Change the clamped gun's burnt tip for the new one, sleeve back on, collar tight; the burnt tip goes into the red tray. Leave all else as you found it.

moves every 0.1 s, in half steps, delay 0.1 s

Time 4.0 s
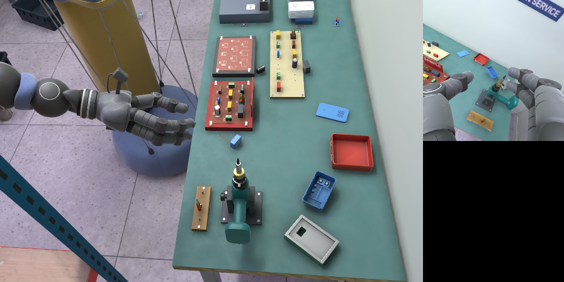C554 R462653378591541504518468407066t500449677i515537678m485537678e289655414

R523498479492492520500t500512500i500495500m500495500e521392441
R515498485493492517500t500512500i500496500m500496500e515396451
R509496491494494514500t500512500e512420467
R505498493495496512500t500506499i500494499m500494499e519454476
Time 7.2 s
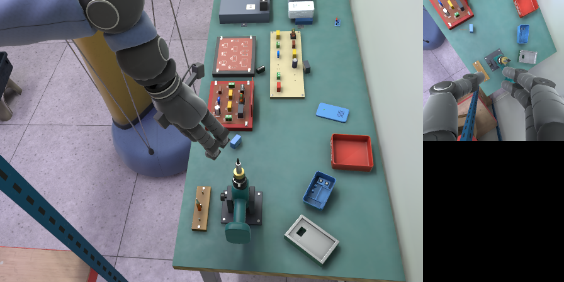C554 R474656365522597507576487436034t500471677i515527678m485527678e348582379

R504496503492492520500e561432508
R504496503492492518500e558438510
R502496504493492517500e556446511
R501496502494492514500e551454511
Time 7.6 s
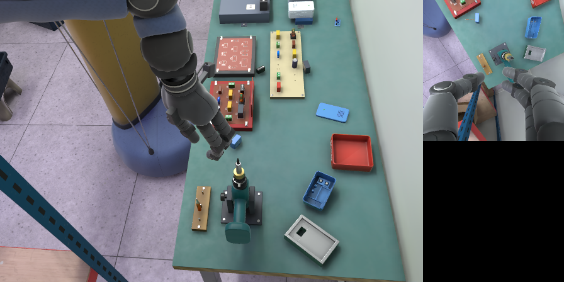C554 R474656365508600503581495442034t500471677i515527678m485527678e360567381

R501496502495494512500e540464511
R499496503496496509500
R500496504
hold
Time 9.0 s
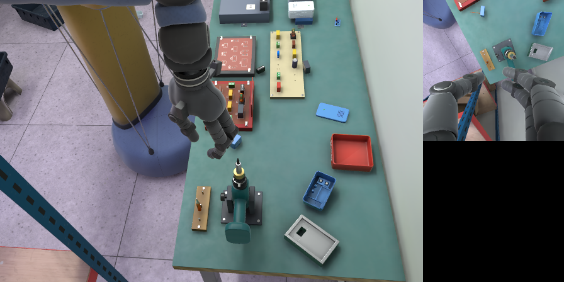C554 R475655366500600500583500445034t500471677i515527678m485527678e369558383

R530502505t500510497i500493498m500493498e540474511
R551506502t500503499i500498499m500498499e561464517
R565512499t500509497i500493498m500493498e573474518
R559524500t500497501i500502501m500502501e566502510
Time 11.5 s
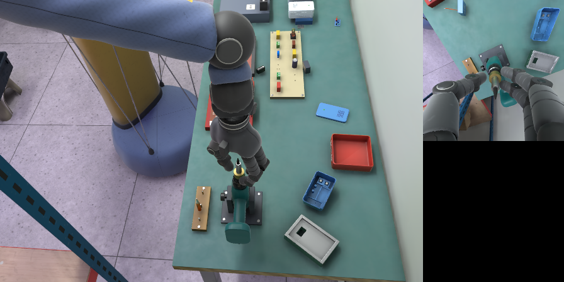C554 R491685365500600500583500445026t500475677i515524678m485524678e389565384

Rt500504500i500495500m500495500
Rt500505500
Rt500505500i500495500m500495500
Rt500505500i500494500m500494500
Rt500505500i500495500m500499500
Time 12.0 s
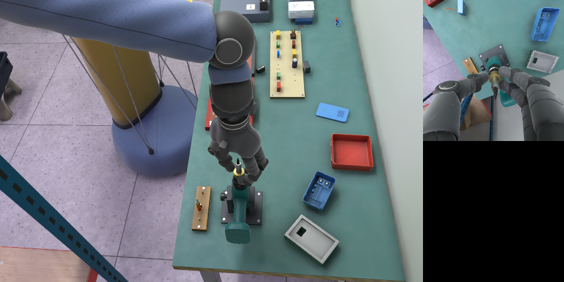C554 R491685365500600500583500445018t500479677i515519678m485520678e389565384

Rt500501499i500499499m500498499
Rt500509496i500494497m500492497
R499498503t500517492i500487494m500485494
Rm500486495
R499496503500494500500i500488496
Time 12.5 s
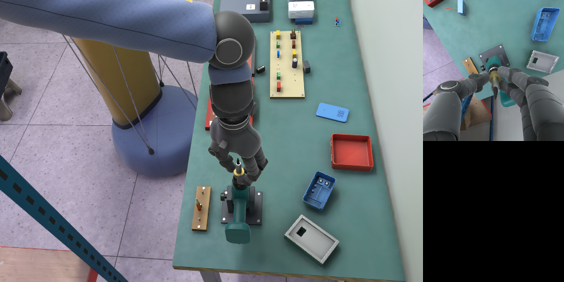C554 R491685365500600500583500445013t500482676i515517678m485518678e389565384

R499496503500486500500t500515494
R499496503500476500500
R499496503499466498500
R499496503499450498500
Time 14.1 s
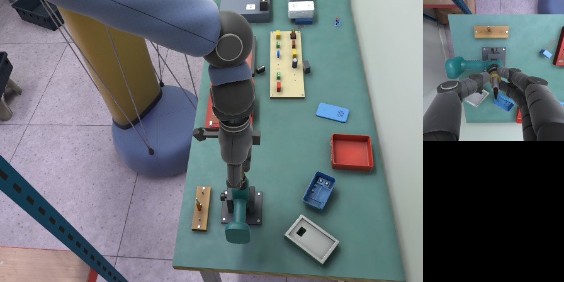C554 R491685364500600500507500600012t500482676i515515677m485517678e396549391

R499494507500402500500
R499494507500404500500
R498494508500404500500
R497494506502404499500
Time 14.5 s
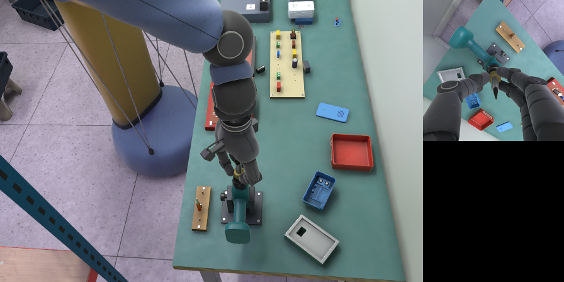C554 R492685364500600500438500578012t500482676i515515677m485516678e399543394

R497494506502404499500
R497494506500406500500
R495494507500406500500
R495494507500404500500
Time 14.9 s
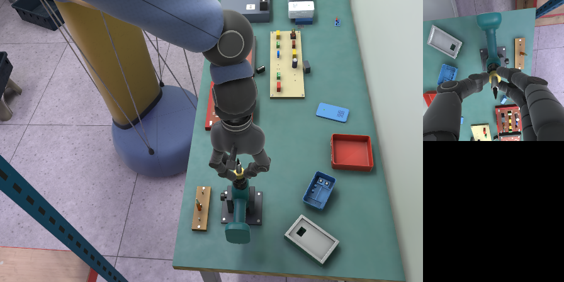C554 R492685364500600500402500518012t500481676i515515677m485516677e400543394

R494496506500404500500
R494496506500404500500
R494494506502404499500
R493494504502406499500
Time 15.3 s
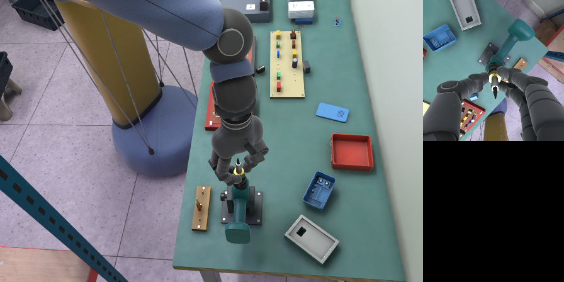C554 R492685365500600500415500448012t500482676i515516677m485515677e399543394

R495496503500412500500e498520492
R495496503500424500500e491536482
R495496503500444500500e487542480
R495496503500472500500
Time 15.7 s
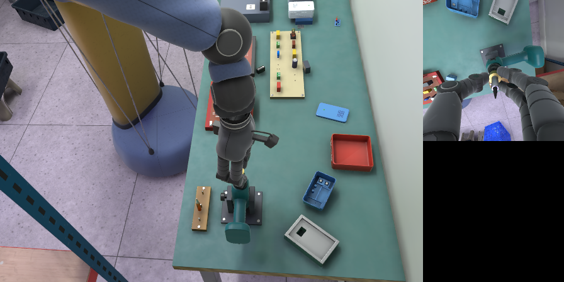C554 R492685365500600500464500407012t500482676i515516677m485515677e397545392

hold
Ri500484494m500486494
hold
R497494504t500514495i500490497m500491497e507514496
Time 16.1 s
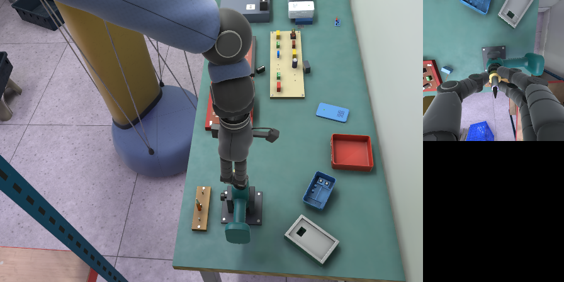C554 R492685365500600500476500403012t500482676i515516677m485515677e396548391

R500494504t500502499i500498499m500498499e506520494
R502494504498504501500t500498500i500501500m500501500e506522494
R502494504498506501500t500497500i500502500m500502500
R500494504500516500500t500497499i500503499m500502499
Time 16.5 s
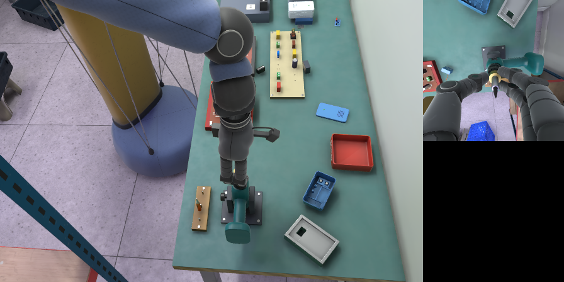C554 R492685365500600500475500403016t500480677i515518678m485518678e395550390

R502496504500534500500t500494499i500506499m500506499
R501496502500554500500t500495500i500507499m500507499
R501498502500576500500i500505501m500507500
R503498501500592500500m500503501
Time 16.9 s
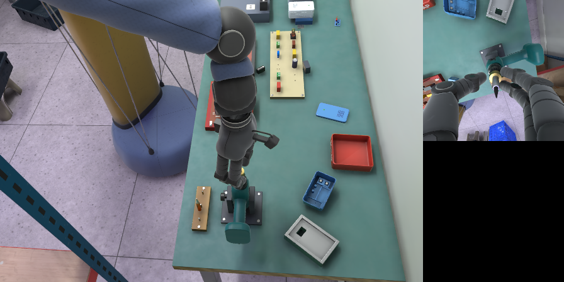C554 R492684365500600500446500416027t500474676i515524677m485524677e394552389

R502498499498598501500e502534490
R500496500498600501500
R501496502500600500500m500499500
R500498500500600500500e500532491
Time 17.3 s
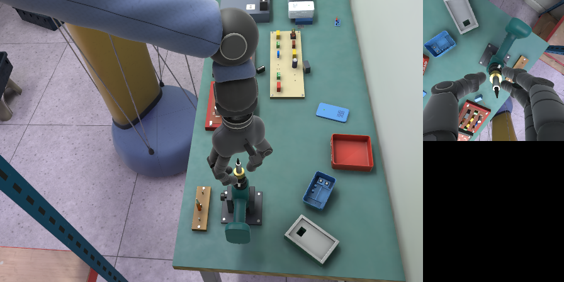C554 R493684365500600500403500474030t500474676i515526678m485526678e393559387

R500496500500598500500
R498496501498598501500
R496498500499598503500
R498498501500598500500e502526495
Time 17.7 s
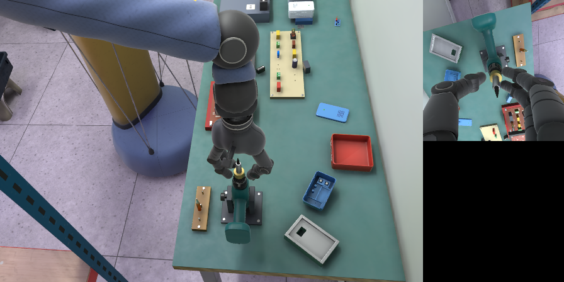C554 R493684364500600500411500546030t500474676i515526678m485526678e391564385

R498496501500600500500
R496496502500600500500
R496496502498598501500
R496496502498598501500e503524496
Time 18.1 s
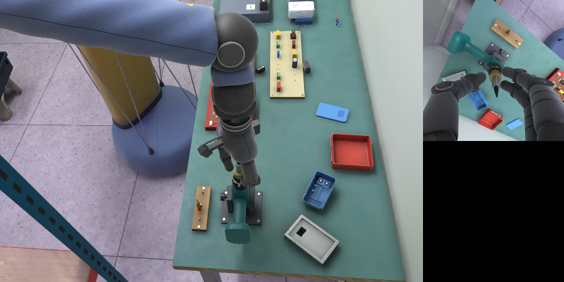C554 R492684363500600500467500594030t500474676i515526678m485526678e389570383

R497496504500598500500
R496496505500598500500
R496498505501596502500e501520497
R498498505500594500500
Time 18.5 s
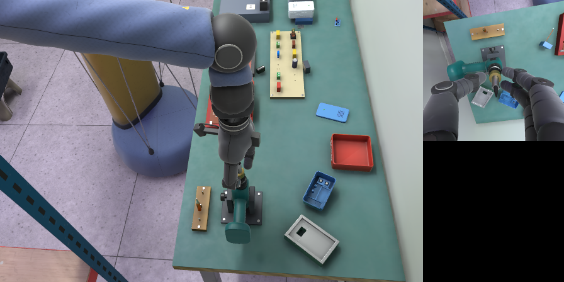C554 R491684363500600500539500592030t500474676i515526678m485526678e387575382

R498496505498594501500
R497498506498596501500e501522497
R498496505500596500500
R497496506500594500500
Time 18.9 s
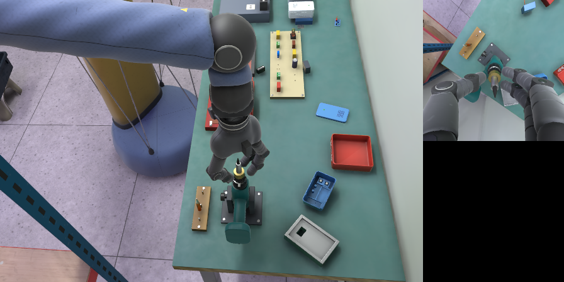C554 R491684364500600500590500544029t500474676i515526678m485526678e386578382

R498496505500594500500e506518499
R501496506500594500500
R502496508500594500500
R499498507500594500500e509518500
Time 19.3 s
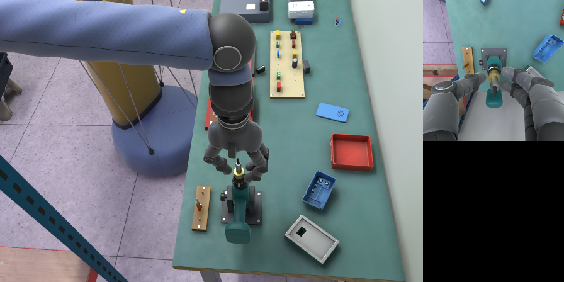C554 R491684365500600500597500475029t500474676i515526678m485526678e385581381

R501498506500594500500t500504501i500495500m500495500
R503496505498596501500e507510501
R503498505498592501500t500505500i500494500m500495500e510506502
R503496505500574500500t500506500i500494500m500495500e511486503
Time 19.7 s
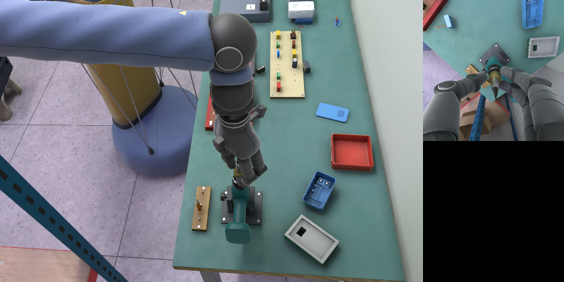C554 R491684365500600500563500423024t500476677i515522678m485522678e385584381

R500496504500554500500t500506500i500494500m500495500e509474504
R499494503500530500500t500505500i500494500m500499500
Rt500500499i500494499
Rt500504498i500497498m500494498
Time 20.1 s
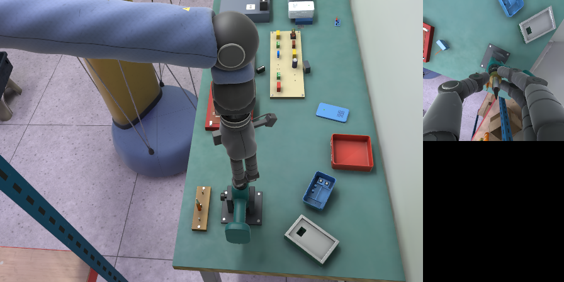C554 R492684365500600500526500403015t500481677i515517679m485522679e386580381

Rt500510496i500494497m500489496
R497496504500496500500t500515494i500491496m500486495e505496502
R497494504500486500500t500515494i500490496e506484503
R497494504500468500500t500512495i500491497m500488496
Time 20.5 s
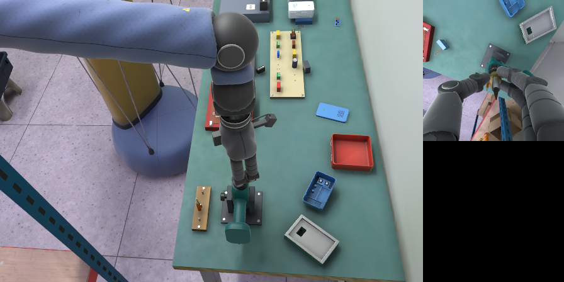C554 R492685365500600500528500404013t500483676i515515678m485520678e386579382

R496494502500440500500t500513495
R496494500500416500500i500490497m500487496e504486503
R496494500499404498500
R497494499500402500500m500488496e506486503
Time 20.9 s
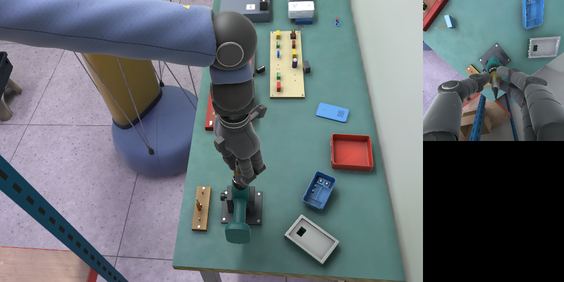C554 R491684365500600500563500423012t500483676i515515678m485519678e387576382

R497494499500404500500
R499496498500404500500e507480505
R499496498500402500500
R501494497500402500500
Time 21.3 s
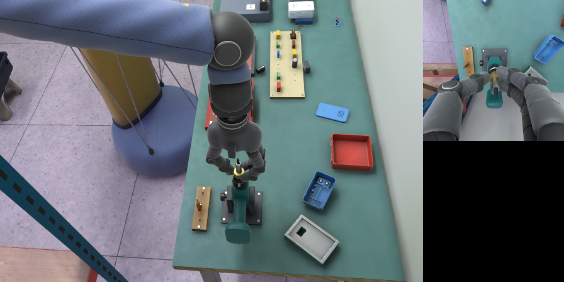C554 R491684365500600500600500494012t500482677i515515678m485519678e387571383

R501494497500404500500e512486505
R501494497500404500500
R504494498499404498500e513480507
R504494498499404498500
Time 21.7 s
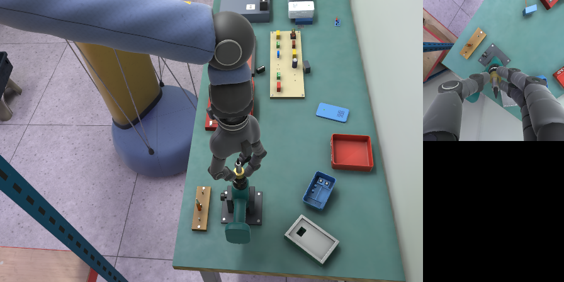C554 R491684364500600500579500561012t500483677i515515678m485519678e388567384

R504494500500402500500
R504494500500402500500e521478509
R507494501500400500500
R505494502499400498500e519476510
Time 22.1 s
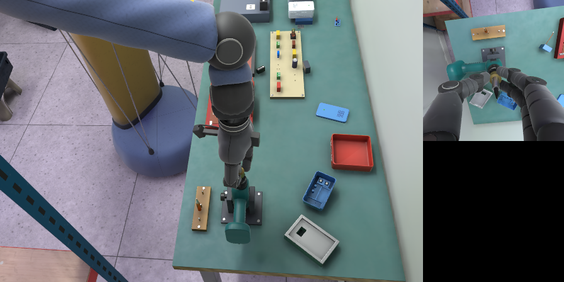C554 R491684363500600500518500598012t500483677i515515678m485519678e390562385

R506494503501400497500
R506494503501398497500
R505494504500398500500e524474515
R506494506500398500500
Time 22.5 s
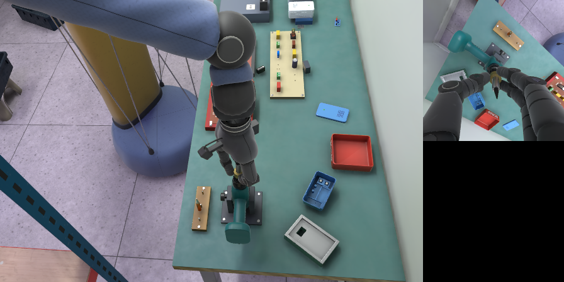C554 R492684363500600501445499584012t500483677i515515678m485519678e393556387

R505494509499398498500
R502494508501400497500e519474515
R502494508502398499500e526470518
R500494509500396500500e526472518
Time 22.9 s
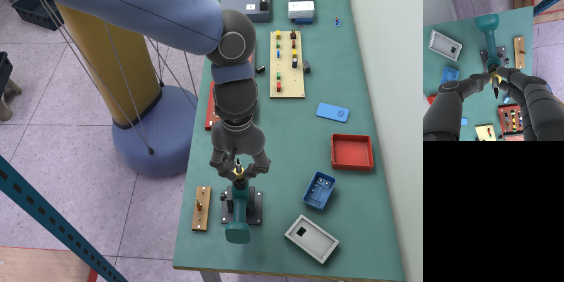C554 R493684364500600501403500522012t500483677i515515678m485519678e397549391

R500494509499398498500e518480513
R498494510501400497500e510492506
R498494508502402499500e505502502
R497494506500404500500
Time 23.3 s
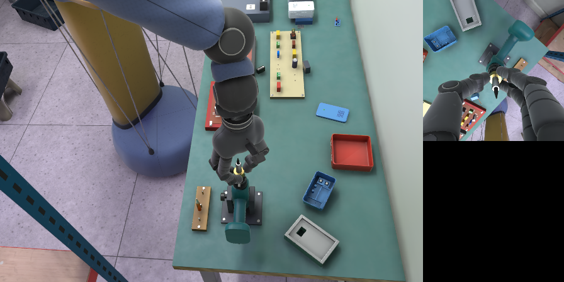C554 R493684365500600500414500449012t500483677i515515678m485519679e400543394

R495494507500406500500e503510496
R495494507500416500500e492526486
R497496506500430500500e484540479
R496496505502458499500e489536483
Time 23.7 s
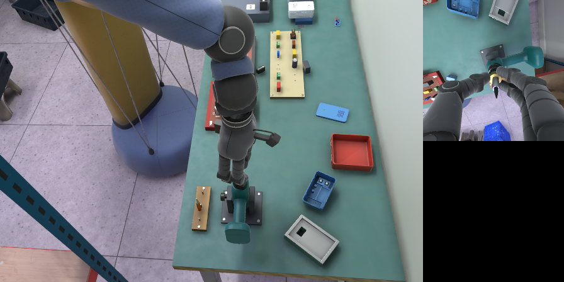C554 R493684365500600500464499407012t500483677i515515678m485519679e399544393

hold
R497494504500498500500
hold
R499496503
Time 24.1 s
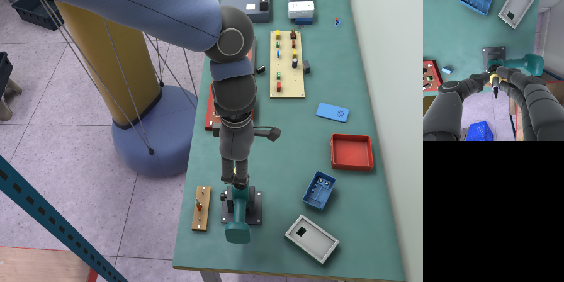C554 R492684365500600500477500403012t500483677i515515678m485519679e396547391

hold
hold
hold
R499496503500500500500
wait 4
R497496504500502500500t500508497i500495498m500494498e503512496
R497494504500504500500t500501500i500499500m500499500e501520493
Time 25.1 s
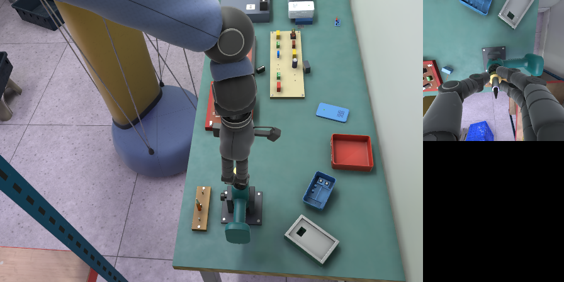C554 R492684365500600500476500403012t500483677i515514678m485519679e397548391

R497494504500506500500t500499500i500501500m500501500e501520493
R497496504500510500500t500497500i500502500m500502500
R500496504498526501500t500497499i500503499m500503499
R500496504498546501500t500493499i500509499m500507499
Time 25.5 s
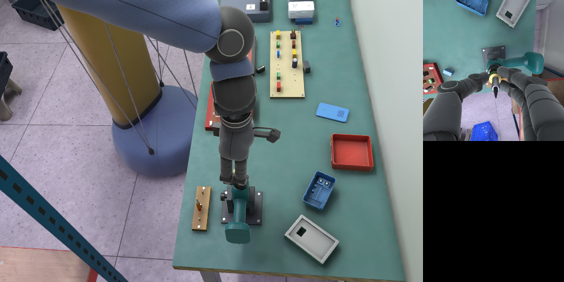C554 R492684365500600500470500405017t500480677i515517679m485521679e395550390

R501496502500570500500i500510500
R500498500500590500500i500510500m500504500
R502498499500598500500i500503500m500499500
R503498501500600500500e502534490
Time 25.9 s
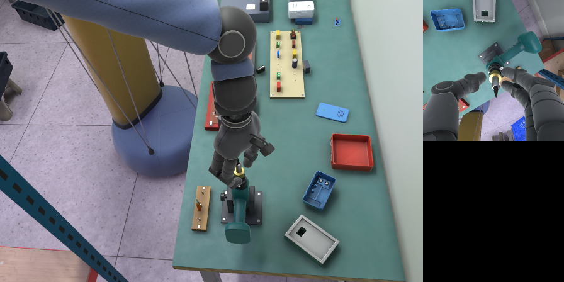C554 R492684365500600500423500436031t500474676i515527678m485527678e393555388

R503496501498600501500i500498500
R500496500499598503500
R500496500500598500500e498530492
R498498501500598500500
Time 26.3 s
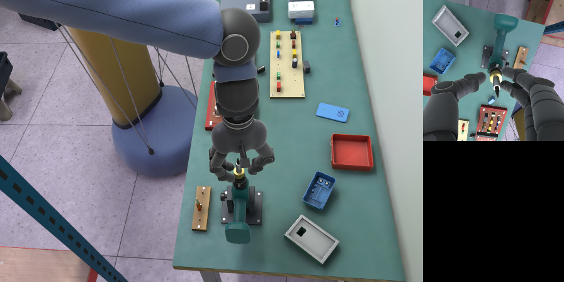C554 R493684364500600500400500505030t500473676i515526678m485525678e392561386

R498496501498598501500
R498498501498600501500
R496498502500600500500e499528494
R496496500500598500500
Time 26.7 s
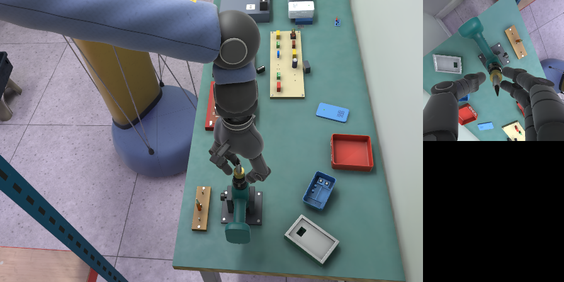C554 R493684364500600500431500572030t500473676i515526678m485525678e390567384

R496496502498598501500
R496496502498600501500e497526495
R495498503500600500500
R497496504500598500500
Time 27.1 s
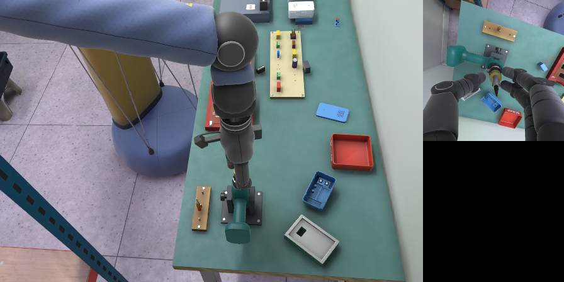C554 R492684363500600500498500600030t500473676i515526678m485525678e388571383

R497496504500596500500e501518497
R498496505500594500500
R498496508500594500500
R497498506501594502500
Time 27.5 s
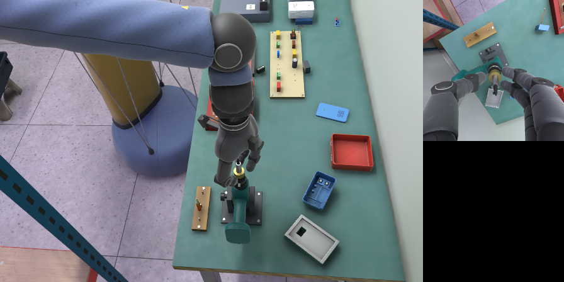C554 R491684364501600500565500576030t500473676i515526678m485525678e386575382

R496498505501594502500e504520498
R498496505498594501500
R499496507498594501500
R499498507500596500500e506520499
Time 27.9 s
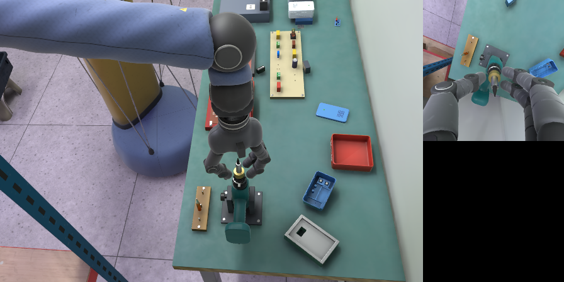C554 R491684364500600500599500516030t500473676i515526678m485525678e386579381

R501496506500596500500
R501496506500594500500
R501498506500594500500t500504500i500495500m500495500e509518500
R501498506498594501500
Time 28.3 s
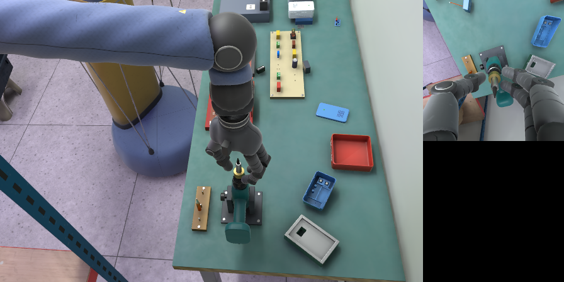C554 R491684365500600500585500447030t500473676i515525678m485525678e385583381

R503494505498594501500t500504500i500495500m500495500e507508501
R501496506500580500500t500504500i500495500m500495500e508490502
R500496504500562500500t500504500i500495500m500499500e509474504
R499496503500538500500t500504501i500495500e509476504
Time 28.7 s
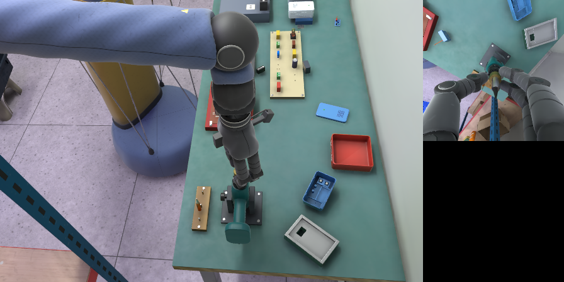C554 R492684365500600500536500407019t500479676i515519678m485521679e386582381

Rt500504500i500495500m500500499
Rt500505500i500500499
Rt500504499i500497499m500495499
Rt500508496i500493497m500491497
Rt500512494i500489496m500487496
Rt500512494
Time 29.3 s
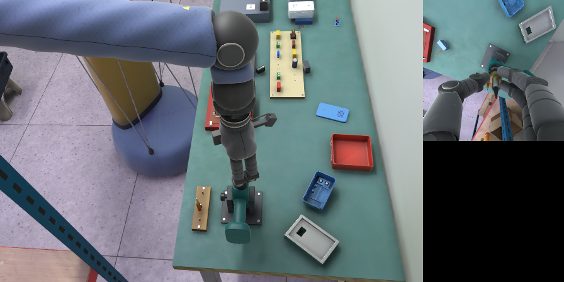C554 R492684365500600500526500403013t500483676i515516678m485520678e386579382

R498496501t500509497i500493498m500491498
Rt500508497i500494498m500492498
Rt500509497
Rt500511495i500493497m500491497
Rt500513495i500492497m500490497
R497496504500496500500i500491497
R496496502500484500500e506484503
R496496502500462500500m500490496e507472505
